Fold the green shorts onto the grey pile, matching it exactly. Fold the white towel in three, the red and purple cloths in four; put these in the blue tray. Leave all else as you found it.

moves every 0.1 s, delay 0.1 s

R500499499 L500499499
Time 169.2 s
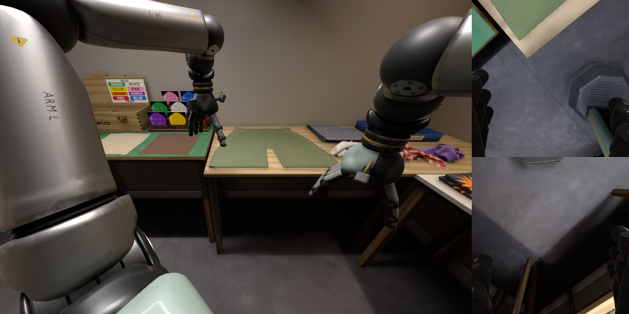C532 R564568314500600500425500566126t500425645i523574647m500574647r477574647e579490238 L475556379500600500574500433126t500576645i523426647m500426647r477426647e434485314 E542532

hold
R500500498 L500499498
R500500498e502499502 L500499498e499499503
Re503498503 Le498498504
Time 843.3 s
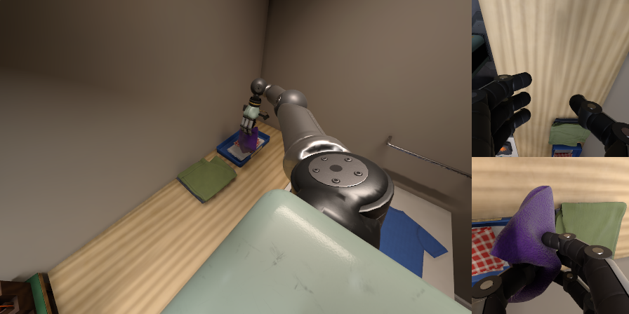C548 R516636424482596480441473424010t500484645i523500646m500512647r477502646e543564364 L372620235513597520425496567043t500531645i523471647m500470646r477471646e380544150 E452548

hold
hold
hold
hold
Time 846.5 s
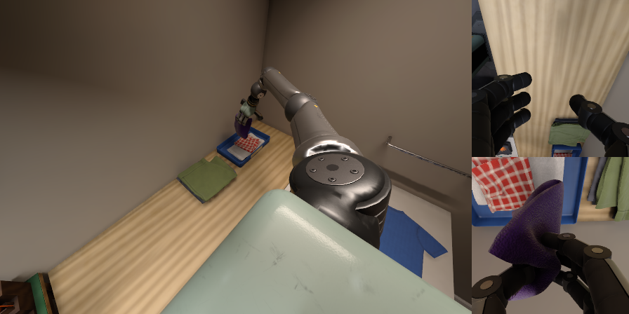C548 R508637449469591526439502421010t500484645i523499645m500512647r477502646e556566361 L372620235513597520425496567043t500531645i523471647m500470646r477471646e380544149 E452548

R500500464501500501500
R499499458
R497499455
R496500454
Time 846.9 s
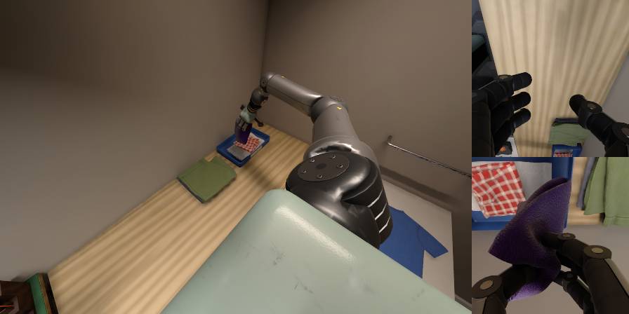C548 R507637432469591527438502421010t500484645i523499645m500512647r477502646e575564355 L371620235513597520425496567043t500531645i523471647m500470646r477471646e380544150 E452548

R496501454
R497501455
R498500455
R498500455
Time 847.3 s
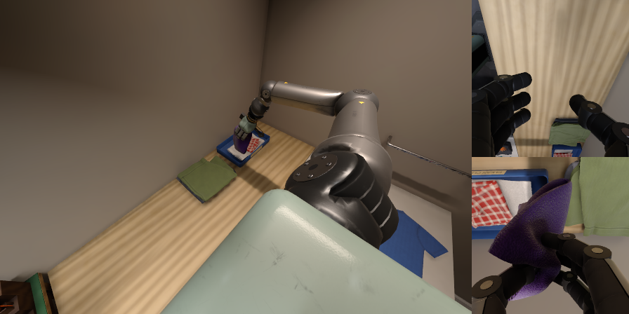C548 R506638413469591527439502421010t500484645i523499645m500512647r477502646e586555349 L371620235513597520425496567043t500531645i523471647m500470646r477471646e380544150 E452548

R493499456499502500500
R482495458497505501500
R474492462496508501500
R470492462496509501500
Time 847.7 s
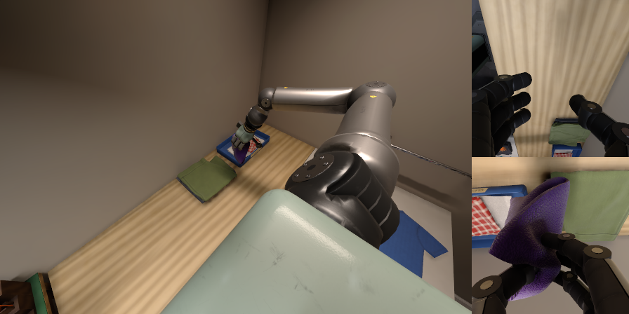C548 R499637395470592526433499426010t500484645i523499645m500512647r477502646e587553348 L371620235513597520425496567043t500531645i523471647m500470646r477471646e380544150 E452548

R470492462496510501500
R471491462495510501500
R472491462495509501500
R472492461495510501500e468524514
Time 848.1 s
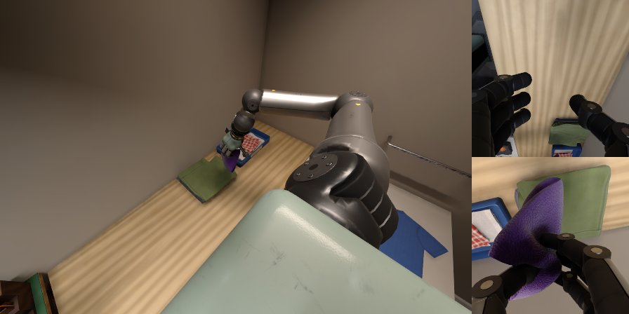C548 R487634379472593524424493436010t500484645i523499645m500512647r477502646e579562353 L371620235513597520425496567043t500531645i523471647m500470646r477471646e380544150 E452548

R472492464496510500500e465517516
R475493468496508500500e465506515
R478494471496507501500e468495513
R478494470496508501500e466486514
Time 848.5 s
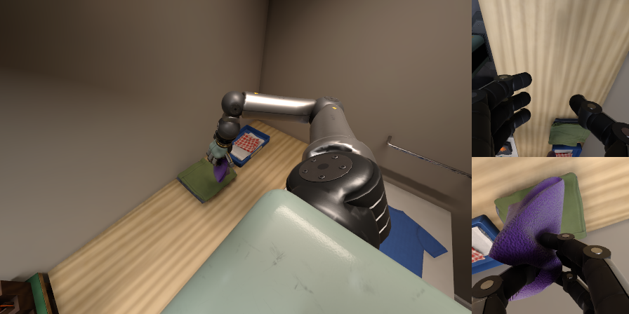C548 R476631365474594522416489446010t500485645i523499645m500512647r477502646e566565359 L372620235513597520425496567043t500531645i523471647m500470646r477471646e380544150 E452548

R477493468496509501500e463478515
R475492466496509500500e458476515
R474491465496509500500e454477512
R473491463495510501500e450478507
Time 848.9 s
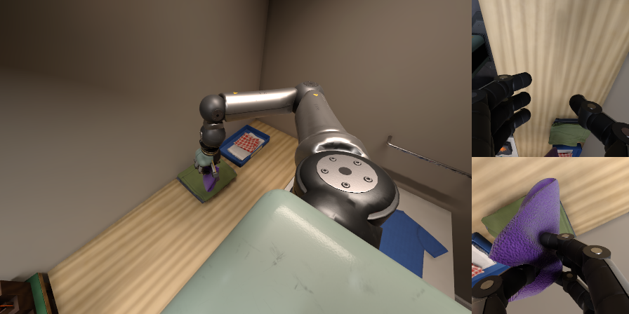C548 R465628350476595520410486458010t500485645i523498645m500512647r477502646e548555364 L372620235513597520425496567043t500531645i523471647m500470646r477471646e380544150 E452548

R472492463495510501500e448474504 Le499499502
R472492462495510501500e448469500
R472491462495510501500e446466494
R472491462495510501500e447464489
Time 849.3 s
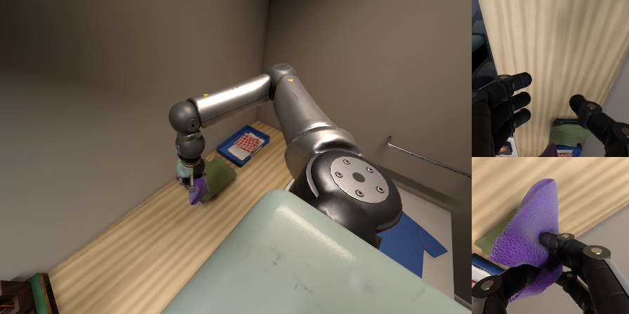C548 R452625334477596516405482473010t500485645i523498645m500512647r477502645e525542364 L372620235513597520425496567043t500531645i523471647m500470646r477471646e380544150 E452548

R472492463495510501500e449463484
R472492463495510501500e452463480
R473492463495510501500e455473478
R478493470496508501500e465484481
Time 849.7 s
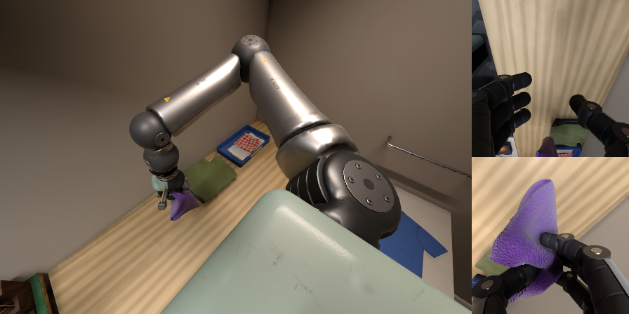C548 R440622318478597513403480488009t500485645i523498645m500512647r477502645e504527356 L372620235513597520425496567043t500531645i523471647m500470646r477471646e381544150 E452548

R489496484498505501500e482493490
Re497498498
hold
hold
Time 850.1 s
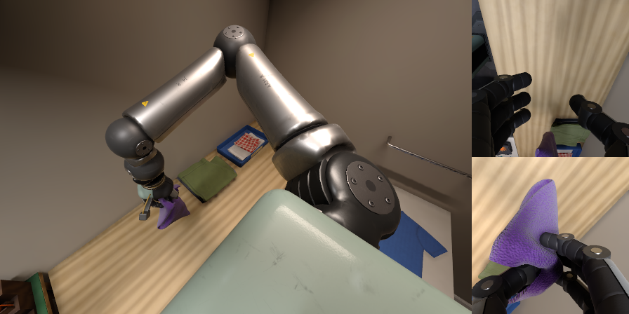C548 R437621314478597513403479493009t500485645i523498645m500512647r477502645e500525354 L372620235513597521425496567043t500531645i523471647m500470646r477471646e381544150 E452548

R502499500
hold
hold
R502499500
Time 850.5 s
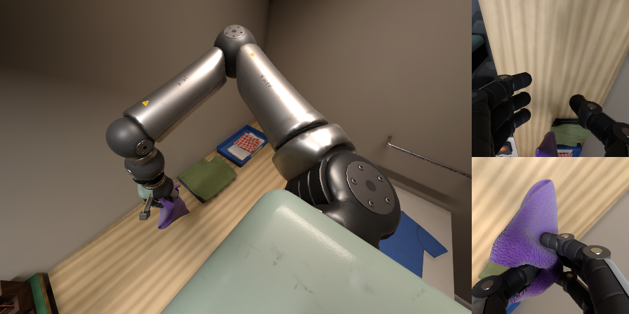C548 R437621314478597513403479492009t500485645i523498645m500512647r477502645e500525354 L372620235514597521425496567043t500531645i523471647m500470646r477471646e381544150 E452548

hold
hold
hold
hold
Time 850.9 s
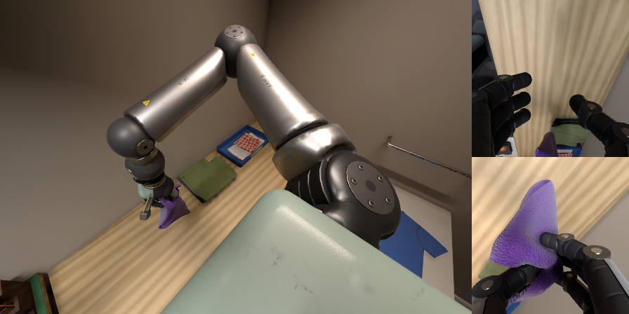C548 R437621314478597513403479492009t500485645i523498645m500512647r477502645e500525354 L372620235513597521425496567043t500531645i523471647m500470646r477471646e380544150 E452548

hold
hold
E506500
E525502
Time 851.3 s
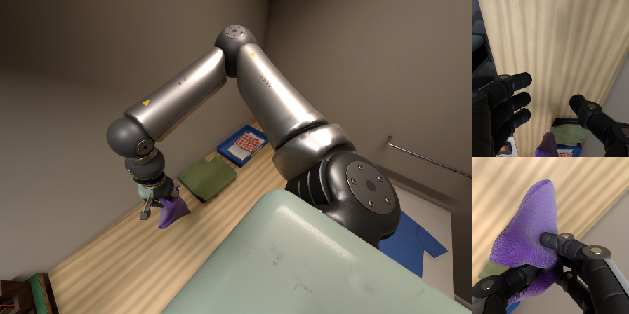C548 R437621314478597513402479493009t500485645i523498645m500512647r477502645e501525354 L372620236514597520426496567043t500531645i523471647m500470646r477471646e380544151 E452548

E557505
E590508
E616510
E628510
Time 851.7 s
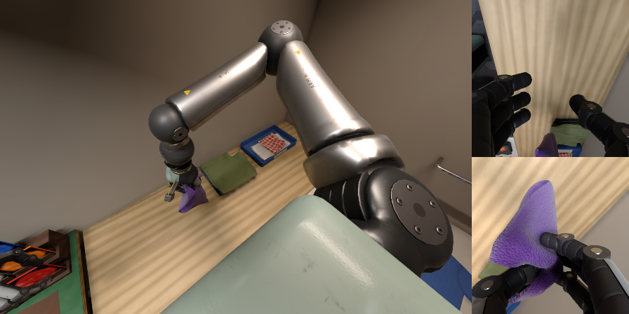C549 R467621330483597519405479524009t500485645i523498645m500512647r477502645e539525347 L380619276519597515451496587043t500531645i523471647m500470646r477471646e361544193 E471550

E622510
E602508
E568506
hold
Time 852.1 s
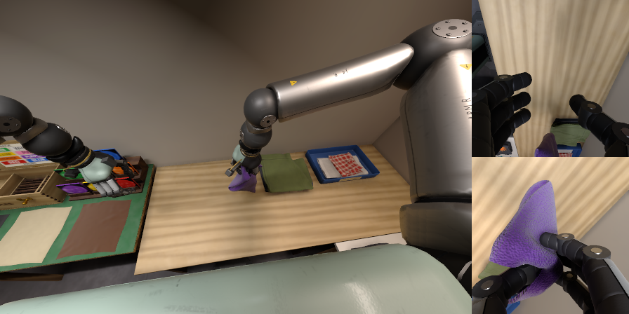C552 R514620335494597524426479564009t500485645i523498645m500512647r477502645e587524318 L412619326524597505495496600043t500531645i523471647m500470646r477471646e358543259 E497552

hold
hold
hold
hold
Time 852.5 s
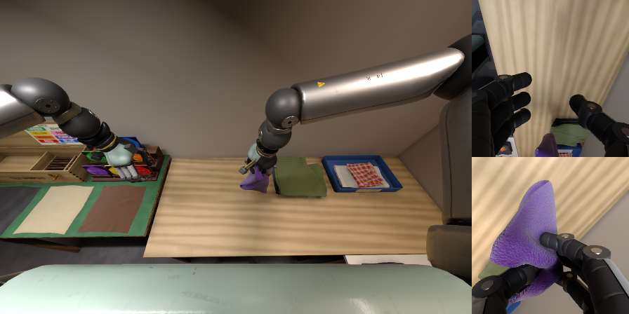C552 R519620334495597525429479567009t500485645i523498645m500512647r477502645e591524313 L417619330524597504500496600043t500531645i523471647m500470646r477471646e359543267 E500552

hold
hold
hold
hold
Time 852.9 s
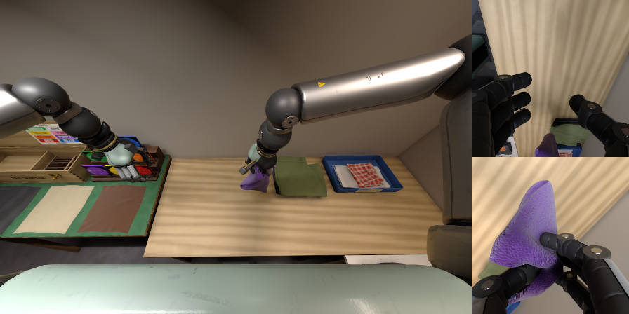C552 R519620334495597525429479567009t500485645i523498645m500512647r477502645e591524313 L417619330524597504500496600043t500531645i523471647m500470646r477471646e359543267 E500552

hold
hold
R501500497499493499500 L494500498
R501500496497485497500 L486500498
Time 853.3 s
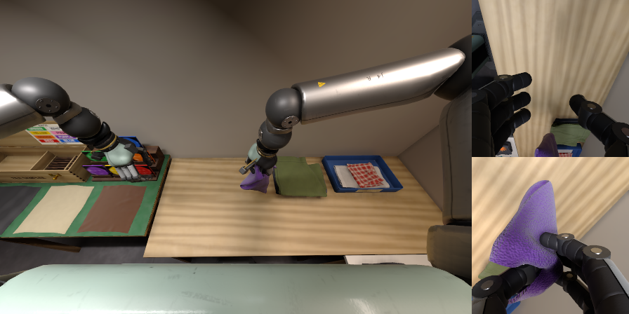C552 R519620334494597524426480565009t500485645i523498645m500512647r477502645e591524313 L416619330524597504500496600043t500531645i523471647m500470646r477471646e359543266 E500552

R501500495497482496500 L483501498
R501500495497482496500 L483501498
R501500494497483496500 L484501498
R501500494497483496500 L484500498
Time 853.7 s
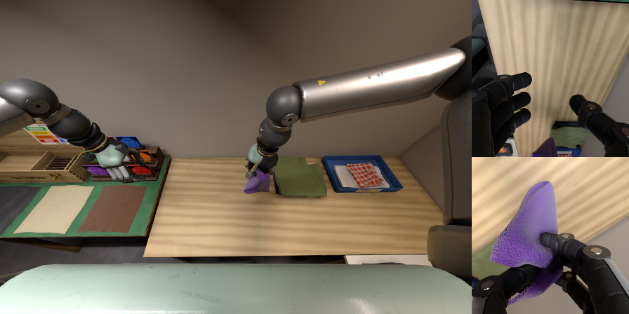C552 R519620332495598518411488543010t500485645i523498645m500512647r477501645e591524313 L408620330525597504500496600043t500531645i523471647m500470646r477471646e358544262 E500552

R501500495497482496500e495496501 L484500498
R501500495497482496500e494495501 L484501498
R501500495497482496500 L483501498
R501500495497482496500 L483501498
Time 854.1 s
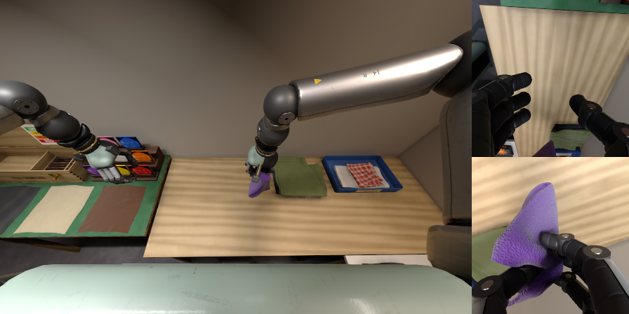C552 R519621330497599512402495518010t500485645i523498645m500512647r477500645e589522314 L400621329524597504500496600043t500531645i523471647m500470646r477471646e357545259 E500552

R501500495498482496500r500490495 L484500498
R502500495498483496500 L485500498
R502500497498490497500 L492500499
hold
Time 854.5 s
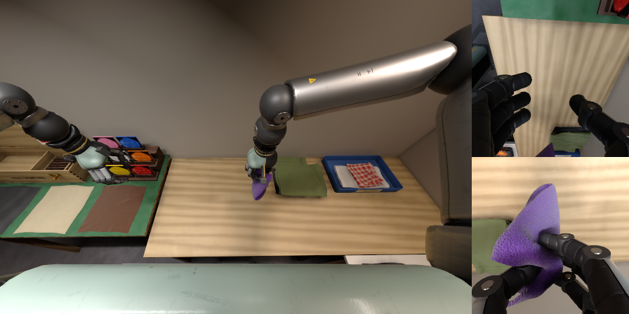C552 R520621329500600509400500496009t500486645i523498645m500513647r477500645e587521314 L394621329524597504500496600043t500531645i523471647m500470646r477471646e356546257 E500552

R501499499500499500500 L501499499
hold
hold
hold
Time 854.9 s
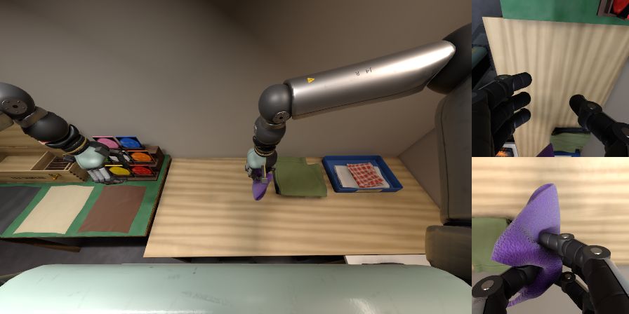C552 R519621329500600509400500495009t500486645i523498645m500513647r477500645e587521314 L394621329524597504500496600043t500531645i523471647m500470646r477471646e356546257 E500552

hold
hold
L501498498
hold
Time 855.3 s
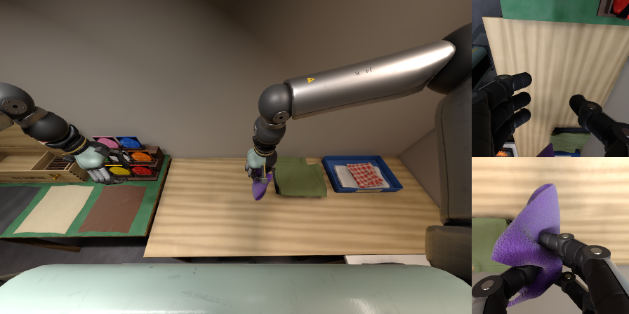C552 R519621329500600509400500496009t500486645i523498645m500513647r477500645e587521314 L394621329524597504500496600043t500531645i523471647m500470646r477471646e356546257 E500552

hold
L502499499
hold
hold
